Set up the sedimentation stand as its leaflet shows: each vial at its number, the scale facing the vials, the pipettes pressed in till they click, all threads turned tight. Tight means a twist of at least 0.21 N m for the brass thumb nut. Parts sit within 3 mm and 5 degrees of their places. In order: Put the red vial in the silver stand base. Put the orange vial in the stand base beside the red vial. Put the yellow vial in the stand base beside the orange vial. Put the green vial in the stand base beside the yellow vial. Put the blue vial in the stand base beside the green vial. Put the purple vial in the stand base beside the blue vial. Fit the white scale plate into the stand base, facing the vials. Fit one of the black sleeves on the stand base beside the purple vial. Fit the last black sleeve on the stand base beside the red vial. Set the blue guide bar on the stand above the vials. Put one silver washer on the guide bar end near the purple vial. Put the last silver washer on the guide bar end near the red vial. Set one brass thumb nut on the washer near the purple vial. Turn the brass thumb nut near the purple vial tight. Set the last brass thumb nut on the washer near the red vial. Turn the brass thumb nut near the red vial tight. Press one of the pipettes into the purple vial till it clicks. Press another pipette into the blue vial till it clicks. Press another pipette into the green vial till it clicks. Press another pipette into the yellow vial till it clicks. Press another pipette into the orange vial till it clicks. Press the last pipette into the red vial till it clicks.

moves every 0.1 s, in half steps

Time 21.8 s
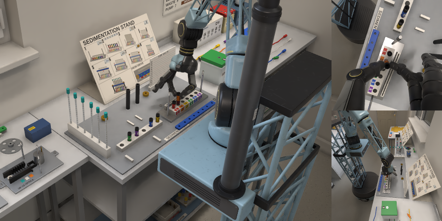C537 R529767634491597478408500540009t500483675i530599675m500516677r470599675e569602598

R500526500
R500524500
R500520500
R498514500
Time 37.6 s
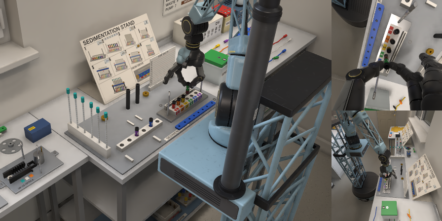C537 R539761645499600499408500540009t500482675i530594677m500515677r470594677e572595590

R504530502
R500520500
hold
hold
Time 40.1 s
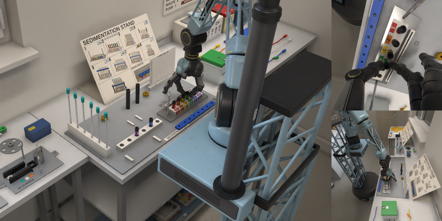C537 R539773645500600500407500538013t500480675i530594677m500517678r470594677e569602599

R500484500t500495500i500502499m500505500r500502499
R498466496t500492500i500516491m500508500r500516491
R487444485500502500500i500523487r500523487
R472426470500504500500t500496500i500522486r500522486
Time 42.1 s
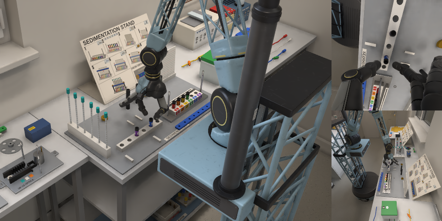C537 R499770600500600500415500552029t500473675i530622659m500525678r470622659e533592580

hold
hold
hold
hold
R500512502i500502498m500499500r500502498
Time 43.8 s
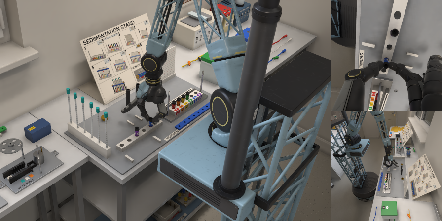C537 R499776600500600500414500552010t500480675i530614666m500514677r470614666e528596583

R500492500t500511496i500495504r500495504
R500478500i500496503r500496503
R504454502
R510430503
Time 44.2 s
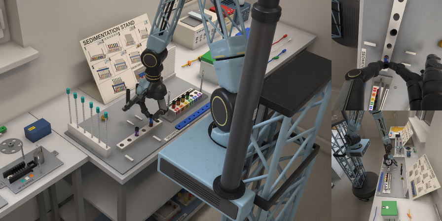C537 R500770600500600500414500552009t500481675i530610669m500514677r470610669e532593581

R527414512500498500500i500498501r500498501
R549414523e579448439
R570424536498496500500e562454438
R583440547498494500500i500496502r500496502e547466447
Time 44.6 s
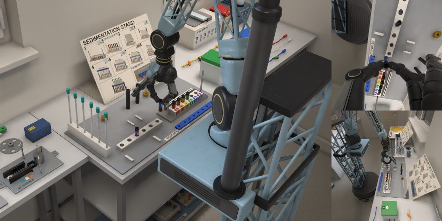C537 R511753606500600500413500550009t500481675i530608670m500514677r470608670e547582569

R588458559500494500500e544480469
R588474569500494500500i500495503r500495503e546494495
R585486579500494498500i500495503r500495503e547506517
R579500585500494498500e544516535
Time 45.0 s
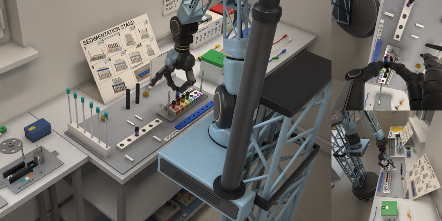C537 R528748620500600500411500546009t500481675i530602674m500514677r470602674e557580567

R571512590500494498500
R564520592500494500500
R554528595502494500500
R548536593502494500500
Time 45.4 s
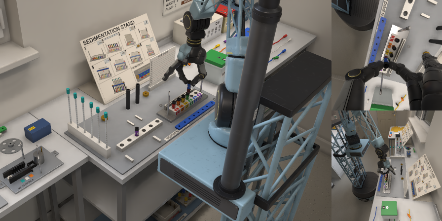C537 R540753639499600500409500542009t500481675i530600674m500514677r470600674e565587578

R535540582502494498500
R524542565
R512542541502498500500
R505538520
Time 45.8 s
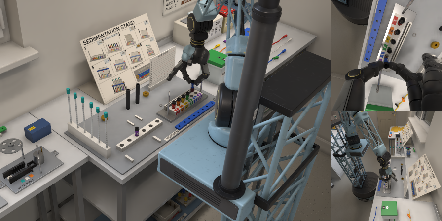C537 R545761651500600499408500540009t500481675i530600674m500514677r470600674e568595591

R502530506
R498516500
R498506498
hold
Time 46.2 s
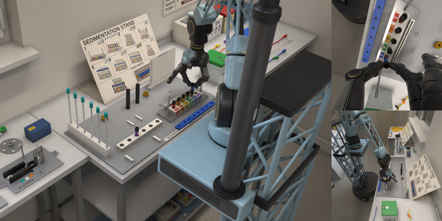C537 R545764651500600500408500540009t500481675i530600674m500514677r470600674e568598594

hold
hold
R498510502
R498520502
R498530502
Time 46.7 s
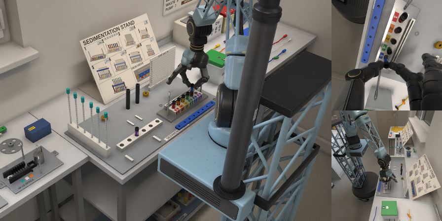C537 R545766652500600500408500540009t500481675i530600674m500514677r470600674e567599595

R500532500
R500528498
R500522500
R500512500
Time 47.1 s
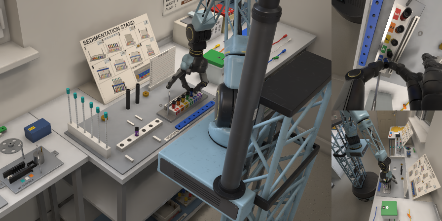C537 R545772652500600500408500540009t500481675i530600674m500514677r470600674e566602599

hold
R500500500
hold
hold
R500498500500498500500t500505498m500492497
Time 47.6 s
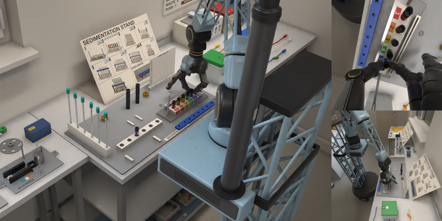C537 R545773652500600500408500540009t500481675i530600674m500514677r470600674e566603599

Rt500500501m500499500
R500500500500498500500t500499500m500501500
R500500500500498500500
Rt500499499m500500499
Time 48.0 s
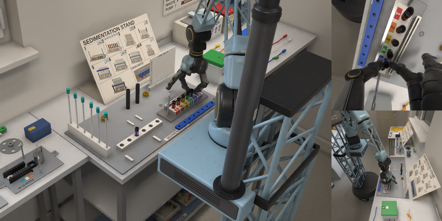C537 R545773652500600500408500538013t500479676i530600674m500516678r470600674e566603599

R498496500500498500500m500501499
R498484500t500495500i500502499m500505500r500502499
R498468498t500491500i500513492m500510500r500513492
R491446488t500493501i500518488r500518488
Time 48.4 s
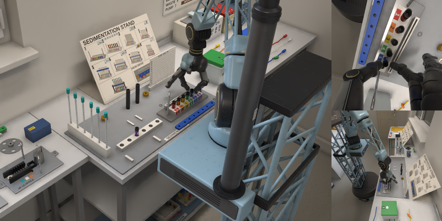C537 R544770652500600500407500537022t500475675i530604672m500520678r470604672e567601597

R481430475t500497500i500516488r500516488
R463424458500502500500i500510492r500510492
R446430441500504500500i500508493r500508493
R436446430498506500500
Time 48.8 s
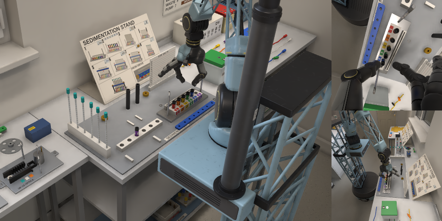C537 R538755644500600501408499539030t500472675i530621660m500526678r470621660e564590584

R431458424498506498500
R429472420498506500500m500500501
R427480418498506500500i500501499r500501499
R427490416498506500500
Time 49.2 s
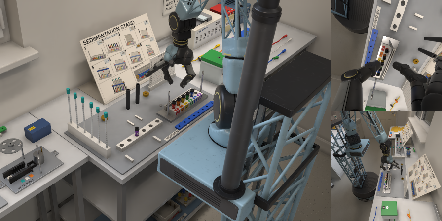C537 R524749628500600501410500543030t500472675i530624657m500526678r470624657e556583572

R425498416498504500500
R425506416500504500500
R427512416500506500500
R427518416498506500500
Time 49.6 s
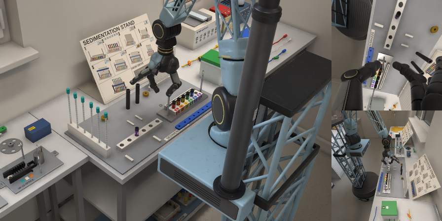C537 R509749611500600501411500546030t500472675i530624657m500526678r470624657e546581565

R427524418498506500500
R429530420498506500500
R431538422500506502500
R438544430500504502500
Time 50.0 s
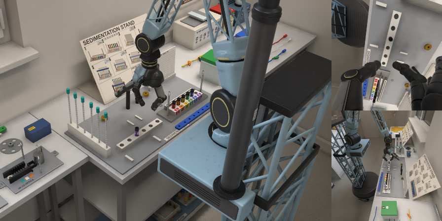C537 R494755594500600500413500550030t500472675i530624657m500526678r470624657e533582563

R446546439500504500500
R463548456
R477548475
R491544488
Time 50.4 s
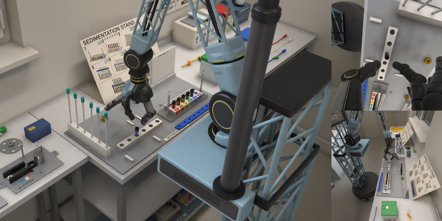C537 R486765585501600500414501552030t500472675i530624657m500526678r470624657e519588563

R498538498
R500524500
hold
hold
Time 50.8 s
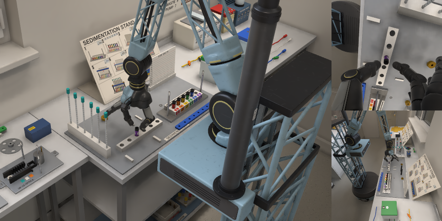C537 R485771584500600500414500552030t500472675i530624657m500526678r470624657e515591566

R502500500
hold
hold
hold
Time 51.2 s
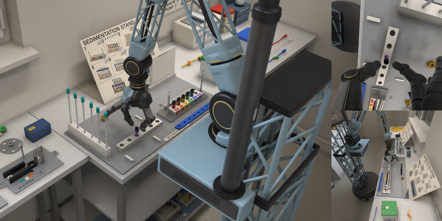C537 R486771584500600500414500552030t500472675i530624657m500526678r470624657e515591566

R500512498t500502501m500496500
R500524498t500504501m500494500
R500528500t500504500
R498522500t500505500m500494500
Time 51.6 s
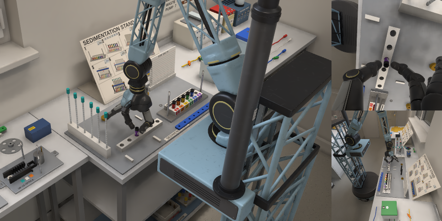C537 R485775584500600500414500552022t500475676i530624657m500521678r470624657e511594568

R500512500t500506500m500494500
Rm500494500
Rt500505500m500494500
Rt500501500m500498499
